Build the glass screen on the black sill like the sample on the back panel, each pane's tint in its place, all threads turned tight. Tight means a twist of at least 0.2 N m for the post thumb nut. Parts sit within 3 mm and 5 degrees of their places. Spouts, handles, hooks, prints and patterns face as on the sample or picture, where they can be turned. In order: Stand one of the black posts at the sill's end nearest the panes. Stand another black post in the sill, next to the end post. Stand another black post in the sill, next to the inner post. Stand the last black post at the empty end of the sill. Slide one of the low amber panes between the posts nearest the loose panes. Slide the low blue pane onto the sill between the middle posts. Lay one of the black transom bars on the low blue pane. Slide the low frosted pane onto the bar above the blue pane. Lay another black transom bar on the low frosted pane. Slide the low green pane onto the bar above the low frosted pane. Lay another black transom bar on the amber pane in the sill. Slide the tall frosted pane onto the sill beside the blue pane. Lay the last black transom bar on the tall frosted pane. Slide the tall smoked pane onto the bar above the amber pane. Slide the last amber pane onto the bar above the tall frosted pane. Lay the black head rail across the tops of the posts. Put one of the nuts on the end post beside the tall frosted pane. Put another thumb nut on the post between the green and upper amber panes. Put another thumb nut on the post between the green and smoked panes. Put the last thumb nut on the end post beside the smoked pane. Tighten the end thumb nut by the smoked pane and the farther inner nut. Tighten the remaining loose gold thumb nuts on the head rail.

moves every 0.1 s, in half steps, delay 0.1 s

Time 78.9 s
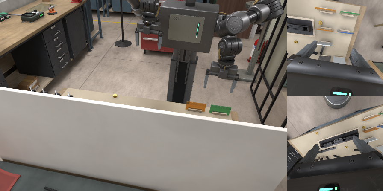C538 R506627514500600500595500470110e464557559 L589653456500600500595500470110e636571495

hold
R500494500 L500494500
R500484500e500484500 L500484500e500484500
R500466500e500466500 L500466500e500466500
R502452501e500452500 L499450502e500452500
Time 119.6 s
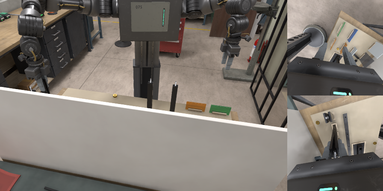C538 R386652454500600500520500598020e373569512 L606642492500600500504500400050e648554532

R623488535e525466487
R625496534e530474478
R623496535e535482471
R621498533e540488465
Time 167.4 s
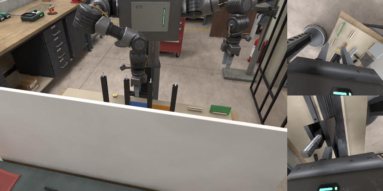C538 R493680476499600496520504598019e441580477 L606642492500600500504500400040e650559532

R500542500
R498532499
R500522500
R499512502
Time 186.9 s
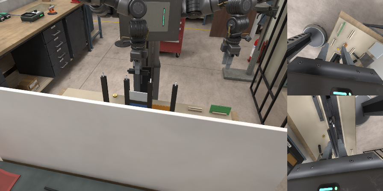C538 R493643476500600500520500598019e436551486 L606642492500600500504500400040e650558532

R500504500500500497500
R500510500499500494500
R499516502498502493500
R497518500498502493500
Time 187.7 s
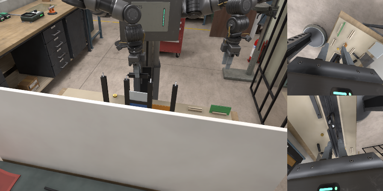C538 R493649476509600498521500598019e431556485 L606642492500600500504500400040e650558532

R500524500
R500520500
R499512502
R496510502
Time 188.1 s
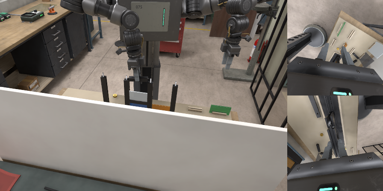C538 R493654476511599497520500598019e429560483 L606642492500600500504500400040e650558532

R496508502
R497508500502500501500
R500510500502500507500
R503510500502500514500
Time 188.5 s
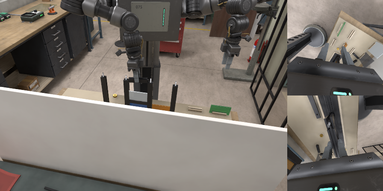C538 R493655476511599498521500598019e429562483 L606642492500600500504500400040e650558532

R503512500502500517500
R504510501502500517500
hold
hold
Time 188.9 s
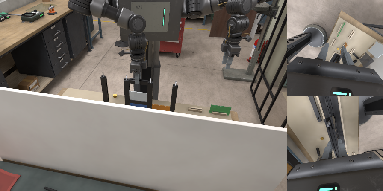C538 R493658476500600500520500598019e436562482 L606642492500600500504500400040e650558532

R497500500
hold
hold
R500516500
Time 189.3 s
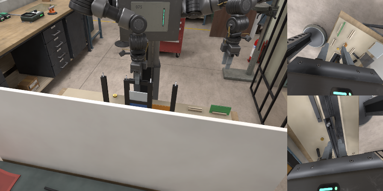C538 R493658476500600500520500598019e438562482 L606642492500600500504500400040e650558532

R500532500e508518493
R500552500e513532490
R500560500
R500554500
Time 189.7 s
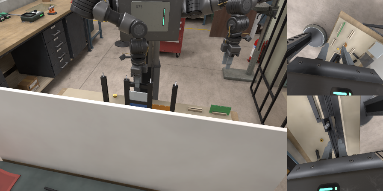C538 R493665476500600500520500598019e439565481 L606642492500600500504500400040e650558532

R499538502
R500524500500500500500
R499518502
R500512500
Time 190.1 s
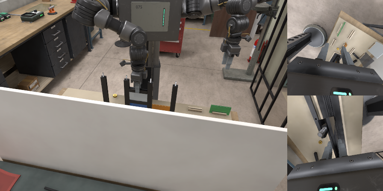C538 R493672476500600500520500598019e440571479 L606642492500600500504500400040e650558532

hold
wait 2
R499502502500500500519
hold
hold
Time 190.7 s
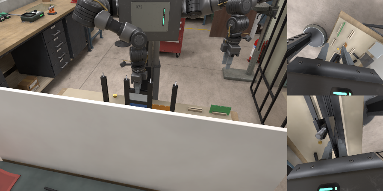C538 R493673476500600500520500598019e440572479 L606642492500600500504500400040e650558532

hold
hold
hold
R500488500 L501510498500502500496
R500472500 L504526495500504500500
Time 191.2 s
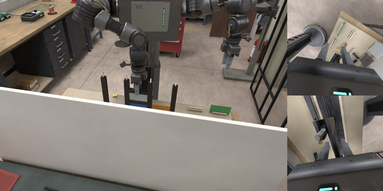C538 R493673476500600500520500598038e440573479 L606642492500600500504500400040e650558532

R498444499 L507554491500508500500
R498418499 L511582486500510500500
R489396501e479420527 L514604483500514500500
R472390503502498501500e461414533 L516614479500514500500
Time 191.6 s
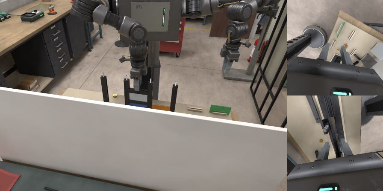C538 R493664476500600500521500598038e439566480 L607651490500600500499500400036e650563529

R444400507500494500500 L516620477500516500500e502574468
R416422510500492500500 L516622477498516499500e502590471
R393452513500490500503 L513616477497516500500e502592478
R381476513502490501500 L512610479497514500500
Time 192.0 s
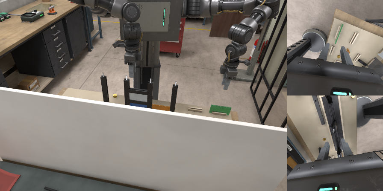C538 R484645477500600499517501598038e427552487 L611674486500600501489501401036e650577523

R376492515502490501500 L512594481497512500500
R376498515502490501500 L510574487498510499500e494554488
R376500515500488500500e387506554 L506544492e500540497
R375500517500488500500
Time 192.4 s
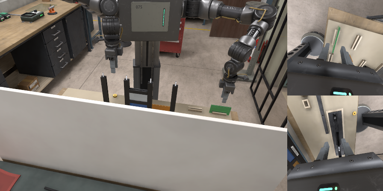C538 R461642480500600500511500599041e406551495 L613692483500600500481500402036e649590519

R375498517500488500500
R375500517502490501500
R379498515502490501500
R386498513499490502500e419522574 L498500499
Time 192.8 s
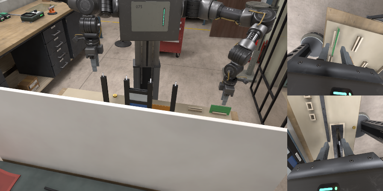C538 R437642483501600500503500600041e384554507 L613695483500600500480500402036e649593519

R403498511499492502500e436518566
R430500509499494502500
R458500505
hold
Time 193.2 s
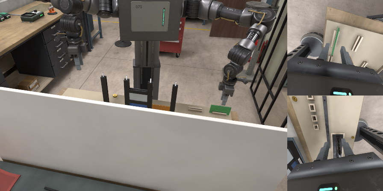C538 R419642485501600500498500600041e371558520 L613695482500600500480500402036e649593519

hold
hold
R500500500
L500502500
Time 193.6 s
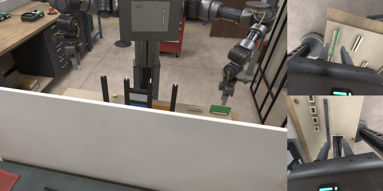C538 R416642485500600499497501600041e369559522 L613695482500600500480500402036e649593519

L500514500
L502528501
L502544501502502501500
L502550501
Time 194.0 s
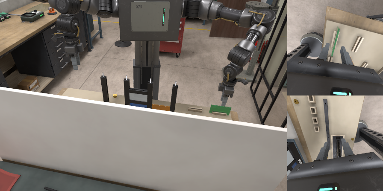C538 R416642485500600499497501600041e369559522 L613697482500600500480500402036e649594519

L500544500
L500532500
L500516500
hold
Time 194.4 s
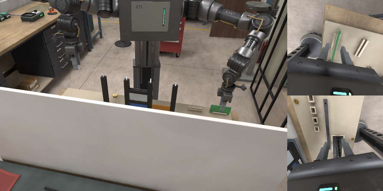C538 R416642485500600499497501600041e369559522 L613706482500600501479501402036e647599517

hold
L500500500500500500464
hold
hold
hold
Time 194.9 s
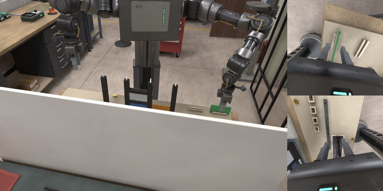C538 R416642485500600499497501600041e369559522 L613706482500600500479500402034e647600517

hold
hold
L499498502
L499494502
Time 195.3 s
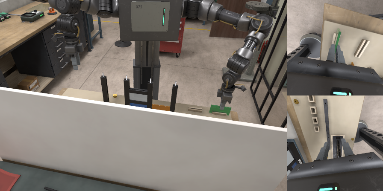C538 R416642485500600499497501600041e369559522 L613706482500600500479500402005e647600517

L500486500
L500476500
L500468500
L500456500
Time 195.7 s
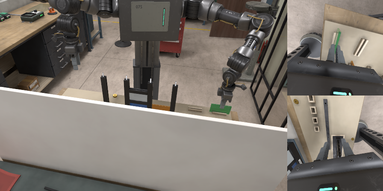C538 R416642485500600499497501600041e369559522 L613703482500600500479500402005e648599518

L497446500
L483430499e503458502
L463420499e492454491
L437416496e477454474
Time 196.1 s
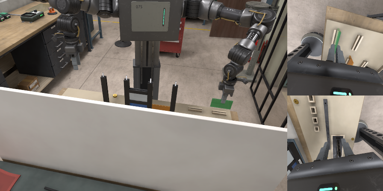C538 R416642485500600499497501600041e369559522 L611692482500600500480500402005e649593519

L417422496500500500500e462456460
L401428494
L398436494
L395436494
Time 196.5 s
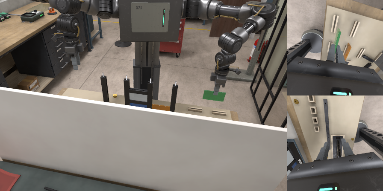C538 R416642485500600499497501600041e369559522 L596678481500600500480500402005e643584513

L398436494e429446445
L397436496e419432447
L395436494e416432452
L395438494e414444458
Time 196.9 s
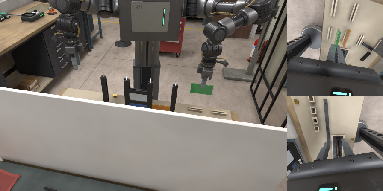C538 R416642485500600499497501600041e369559522 L576666480500600500480500402005e630574502

L395436494e416446465
L397436496e408432474
L398436494e404430481
L398436494e407440486
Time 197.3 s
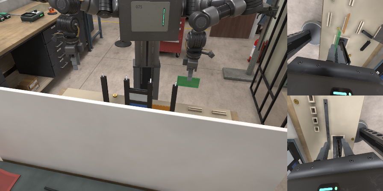C538 R416642485500600499497501600041e369559522 L557654479500600500480500402005e613563495

L395438494e409454487
L395438494
L395442494
L392450495
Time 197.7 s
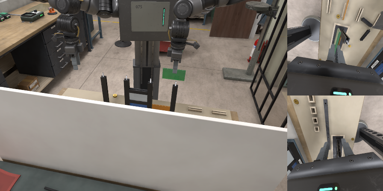C538 R416642485500600499497501600041e369559522 L537642478500600500480500402005e595553493

L388458494
L382470495
L381478493e387488505
L385488494e387496508
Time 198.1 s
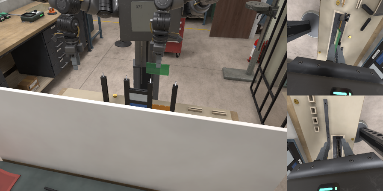C538 R416642485500600499497501600041e369559522 L515635477500600500480500402005e576549492

L397494493e397500511
L420498496
L444500497
L473500499
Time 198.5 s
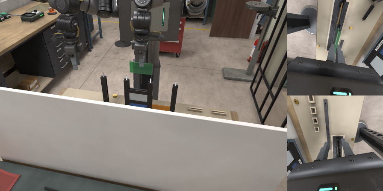C538 R416642485500600499497501600041e369559522 L496634476500600500480500402005e556548494

hold
hold
hold
hold
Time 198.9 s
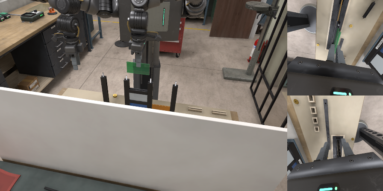C538 R416642485500600499497501600041e369559522 L494634476500600500480500402005e552549494

L503508500
L504518501
L506532499
L503538500
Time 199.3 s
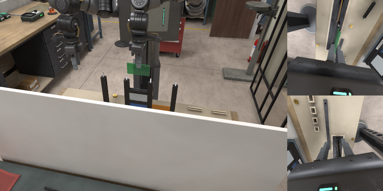C538 R416642485500600499497501600041e369559522 L495636476500600500480500402005e553550494

L501540498
L500536500498500499500
L502530501
L500524503
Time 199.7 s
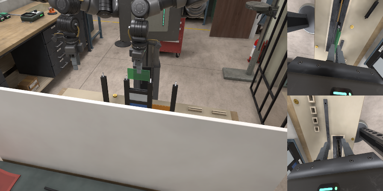C538 R416642485500600499497501600041e369559522 L495643475500600500480500402005e552555492

L502522501
L500518500
L500512500
hold
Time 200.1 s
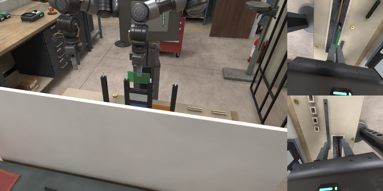C538 R416642485500600499497501600041e369559522 L495648476500600499480499402005e552558490

hold
hold
L502512501
L502526501
L502542501
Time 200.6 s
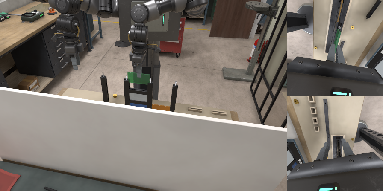C538 R416642485500600499497501600041e369559522 L495649476500600499480499402005e552558490

L500548500
L500542500
L500530500e495516496
L500520500e496508499
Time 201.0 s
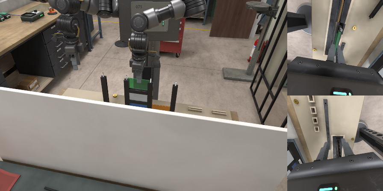C538 R416642485500600499497501600041e369559522 L495658476500600500480500402005e551564488

L502516501
hold
hold
hold
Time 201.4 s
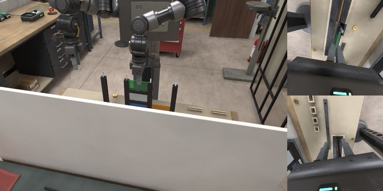C538 R416642485500600499497501600041e369559522 L495660476500600499480499402005e550566488

L500502500501500498520
hold
hold
hold
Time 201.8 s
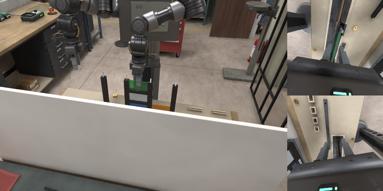C538 R416642485500600499497501600041e369559522 L495660476500600500480500402025e550566488

L503496500
L503484500
L502466501
L500444500
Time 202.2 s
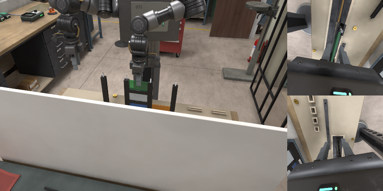C538 R416642485500600499497501600041e369559522 L495659476501600500480500402025e550565488

L500430500
L500436500
L500452503
L500474500
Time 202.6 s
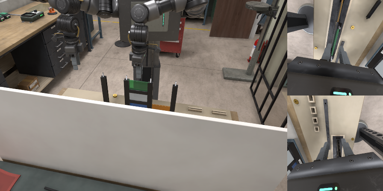C538 R416642485500600499497501600041e369559522 L495647476501600500480500402025e552558490

hold
hold
hold
hold
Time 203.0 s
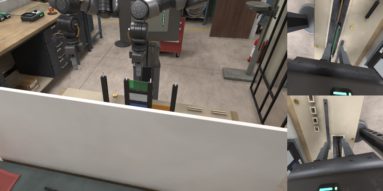C538 R416642485500600499497501600041e369559522 L495645475501600500480500402025e552556491

B500500496
B500500486
B500500470
R498500503 L496500502 B500500455
R494500505 B500500442
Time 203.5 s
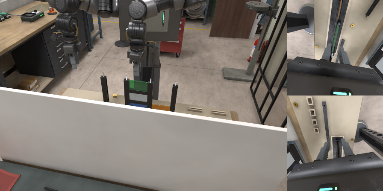C538 R413642488500600500501500600041e367559527 L491645476500600500476500403025e548556489

B500500433
B500500427
B500500424
L502498501 B500500425
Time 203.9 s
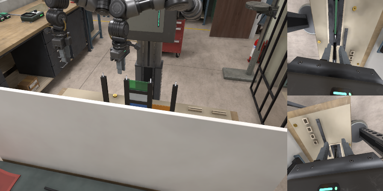C538 R395642508500600500519500598041e357559554 L469645481501600500459500409025e528556484

B500500431
B500500439
L503500500 B500500452
B500500465
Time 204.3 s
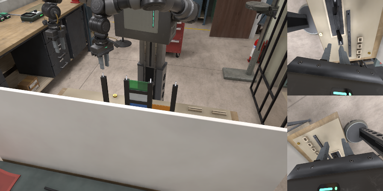C538 R380642533500600499539501592041e353559585 L448645491501600500441500419025e506556482

B500500481
R505498494
L504500495
L504500495
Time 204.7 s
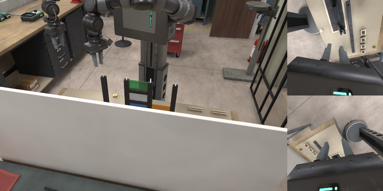C538 R377642542500600499545501589041e353559596 L441645496501600499436500423025e499556482

hold
hold
hold
L515500491500494500519
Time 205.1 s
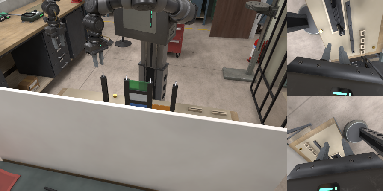C538 R377642541500600499545501589041e353559595 L442645495500600500436500423025e499556482

L536498477500486500500
L560498458500474500500
L580498446500464500500
L595498437500458500500e590488446
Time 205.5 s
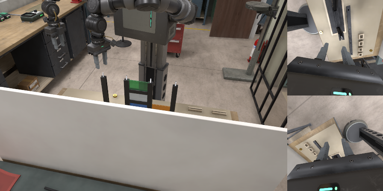C538 R377642541500600499545501589041e353559595 L447645492500600499442500418044e504556478

L603498433500456500500e600476453
L603496433500456500500e603480459
L602496435500454500500e603494459
L603498433500454500500e606502461
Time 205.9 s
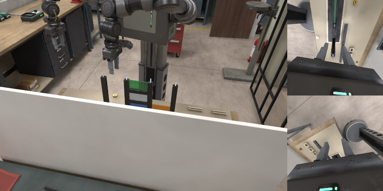C538 R377642541500600499545501590041e353559595 L466644479500600499467500405044e523553468

L603500430501454498500e607504467
L601510432501456498500e601512472
L599522435500456500500e598522475
L594540439500458500500e590534476
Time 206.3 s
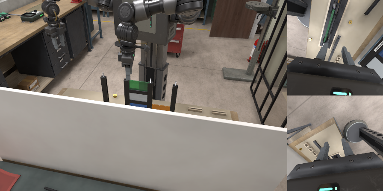C538 R377642541500600499545501589041e353559595 L485645466500600500497500400044e543554461

L590552440500460500500e583542478
L586564442500462500500
L584570444498464499500
L582574447498464499500
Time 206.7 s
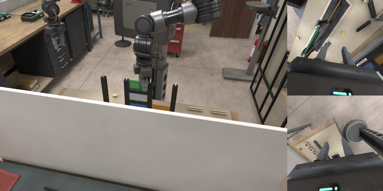C538 R377642541500600499545501589041e353559595 L502654454500600500524500403044e560562457

L583574446500464500500
L580572446500464500500
L583574446500464500500
L582574447498464499500
